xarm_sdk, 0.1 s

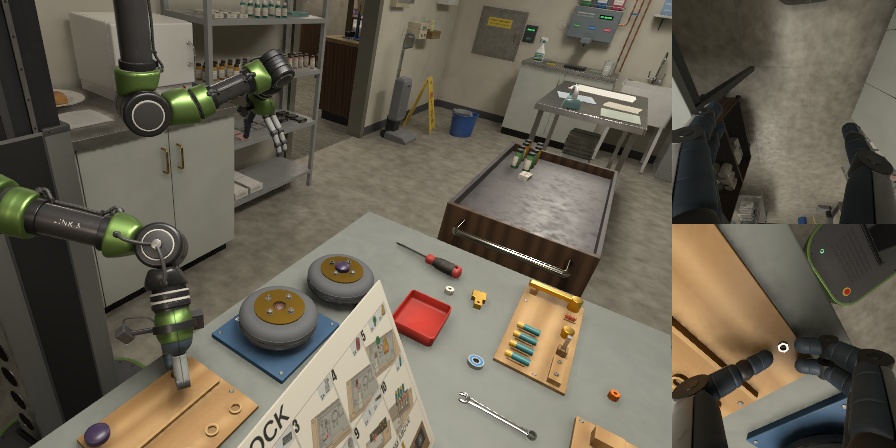R 459 -90 11, 0 0 -100, -81 58 0, 20, tips 0 -19 130, 12 18 130, -12 18 130. L 167 550 193, 4 13 -99, -98 17 -1, 126, tips 0 75 145, 12 -74 147, -12 -74 147. Base. Camera 879 -457 648, -35 79 -50, 88 46 12
right.set_servo_cartesian([459.0, -90.5, 10.9, -179.9, 0.0, -125.8])
right.set_gripper_position(136)
right.move_thumb(0.0, -19.4, 129.8)
right.move_index(11.5, 18.2, 130.3)
right.move_middle(-11.5, 17.5, 130.2)
left.set_servo_cartesian([166.7, 550.3, 193.3, -179.3, 7.9, -99.8])
left.set_gripper_position(850)
left.move_thumb(0.0, 75.2, 145.4)
left.move_index(11.5, -74.1, 146.5)
left.move_middle(-11.5, -74.1, 146.5)
base.move(0.0, 0.0, 0.0)

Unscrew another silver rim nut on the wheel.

right.set_servo_cartesian([459.0, -90.4, 15.7, -179.9, -0.1, -128.5])
right.set_gripper_position(137)
right.move_thumb(0.0, -19.5, 129.7)
right.move_index(11.5, 18.4, 130.2)
right.move_middle(-11.5, 17.6, 130.1)
left.set_servo_cartesian([166.7, 550.4, 193.2, -179.3, 7.9, -99.8])
base.move(0.2, -0.1, 0.0)
